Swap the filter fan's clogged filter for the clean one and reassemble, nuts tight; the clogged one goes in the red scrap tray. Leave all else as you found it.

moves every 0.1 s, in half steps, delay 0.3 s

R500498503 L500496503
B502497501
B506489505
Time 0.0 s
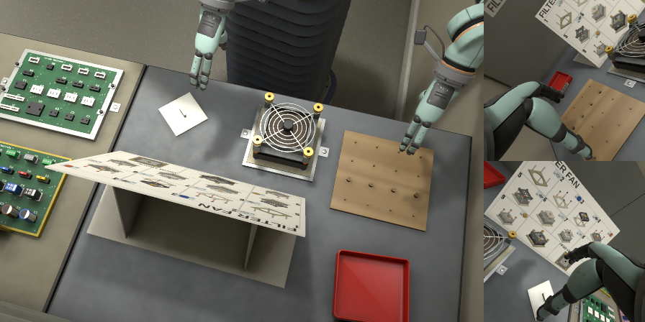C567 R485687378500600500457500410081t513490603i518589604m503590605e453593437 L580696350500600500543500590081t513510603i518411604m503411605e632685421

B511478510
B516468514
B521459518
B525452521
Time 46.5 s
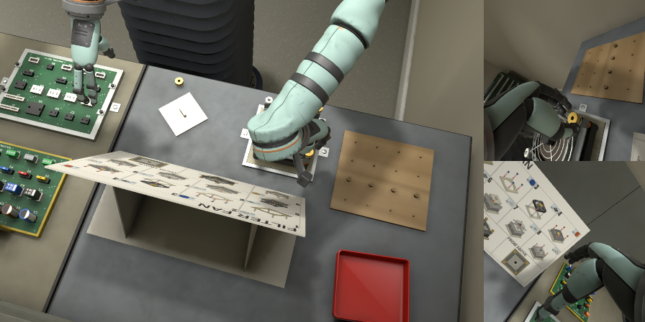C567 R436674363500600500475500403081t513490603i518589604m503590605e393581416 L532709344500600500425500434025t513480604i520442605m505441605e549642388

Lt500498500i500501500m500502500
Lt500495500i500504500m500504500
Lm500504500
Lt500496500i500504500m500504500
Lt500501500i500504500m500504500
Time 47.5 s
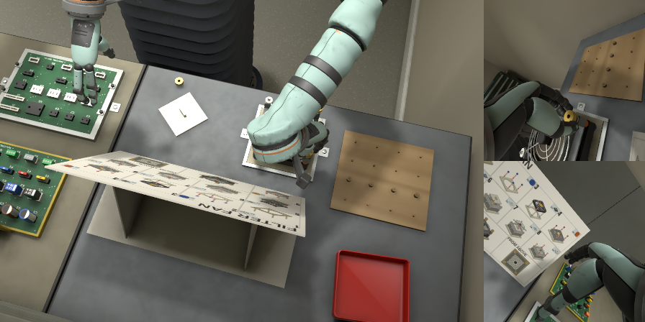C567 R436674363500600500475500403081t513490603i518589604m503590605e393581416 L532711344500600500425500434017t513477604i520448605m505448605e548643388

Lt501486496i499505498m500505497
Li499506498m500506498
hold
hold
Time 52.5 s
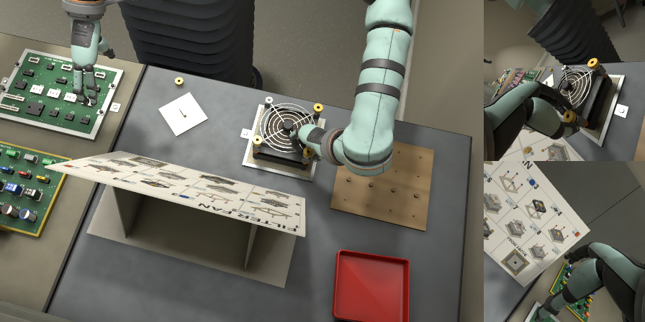C567 R436674363500600500475500403081t513490603i518589604m503590605e393581416 L532711344499600500567501426023t513478605i520443605m505444605e557647395

L501494502499618496500t500497500i500502500m500501501
L500494500497618497500t500494500i500505500m500504501e503498500
L498494501499614498500i500505500e518490506
L498494504500576497500i500505500m500506500
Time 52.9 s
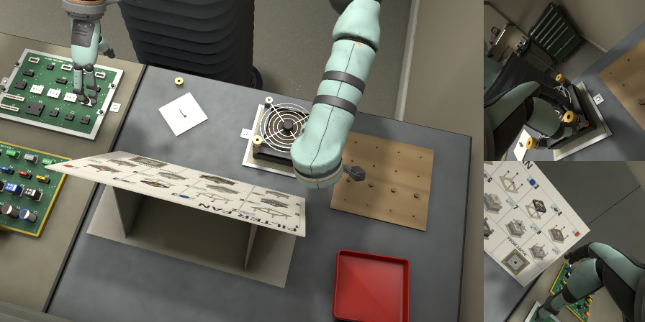C567 R436674363500600500475500403081t513490603i518589604m503590605e393582416 L532711344499600500484500401023t513478605i520443605m505444605e545646388

L498496504499530498500t500500499i500506500m500506500
L498498504500506500500i500506500m500501499
Lt500492498i499502499m500503498
L498496501500496500500t500485496i499503498m500504497
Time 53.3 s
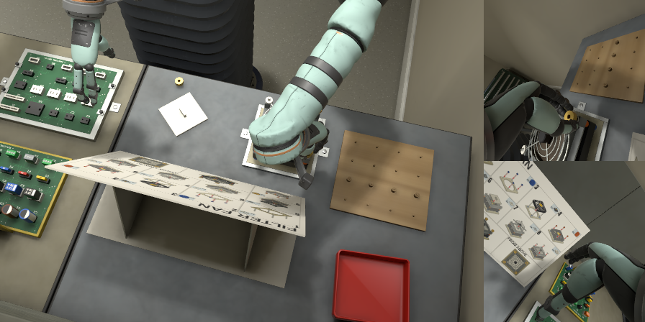C567 R436674364500600500475500403081t513490603i518589604m503590605e393581416 L532710344500600500426500433016t514476605i520448606m505448606e548645389

L498496501500460500500
L498496504500412500500t500487497i499504498
L498496504500388500500t501486496i499505498m500506498
L498496504500384500500t502486496
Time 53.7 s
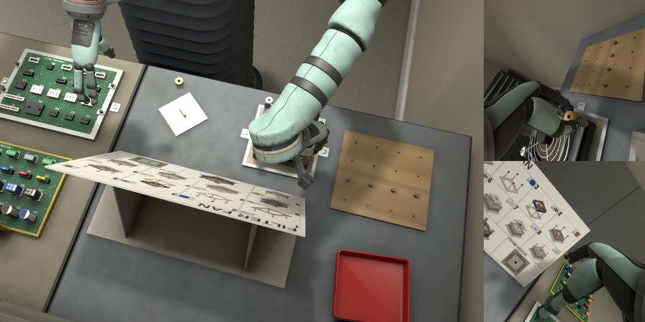C567 R436674363500600500475500403081t513490603i518589604m503590605e393581416 L532710344500600500429500430014t513475605i520449605m505449605e548645389

L498496504500384500500t502485495i499506498m499508497
L498496504500384500500
L498496504500384500500
L498496504500384500500
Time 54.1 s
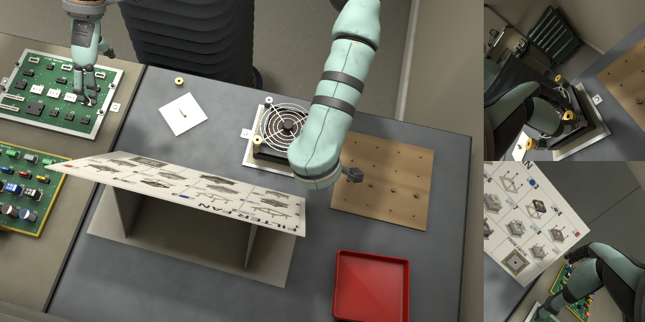C567 R436674363500600500475500403081t513490603i518589604m503590605e393581416 L532711344500600500504500400013t513474605i520449605m506448606e544643386

L498496504498384501500
L498496504497384500500
L500496503497384500500
L500496503498384501500
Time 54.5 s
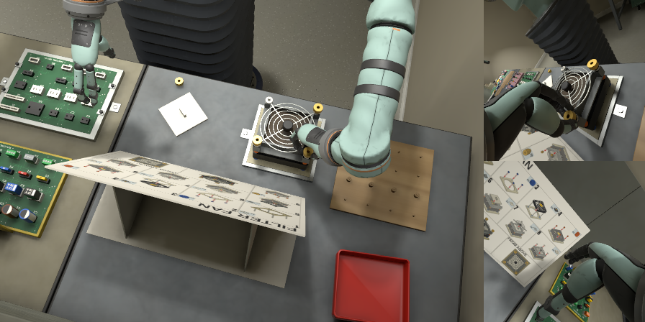C567 R436674363500600500475500403081t513490603i518589604m503590605e393581416 L532711344500600501587500451013t513474604i521449605m505448605e562642396

L500496503498388501500
L500496503499392498500
L500496503497408500500
L498496504496428501500t502486496i498508498
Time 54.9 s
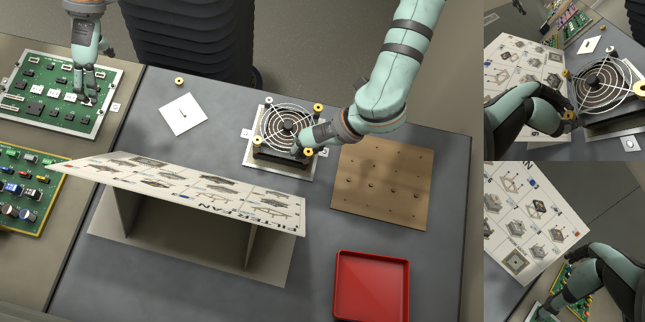C567 R436674364500600500475500403081t513490603i518589604m503590605e393581416 L532710344501600501597499526013t513473604i521449605m505448606e575638408

L497496505498440501500
L495496504500444500500e509520516
L495498504500430500500e510560528
L498496504500408500500
